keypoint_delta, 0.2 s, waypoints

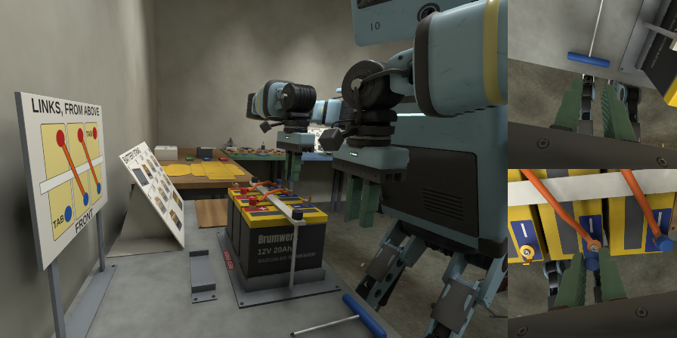R 112 138 637, 0 100 0, -42 0 91, 16. L 187 144 380, 4 100 3, -29 -1 96, 22. Base. Camera 352, 1 19 98, 100 -5 0

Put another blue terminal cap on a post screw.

R500505501493499514506499486 L500500500500499500500499500 B500500500
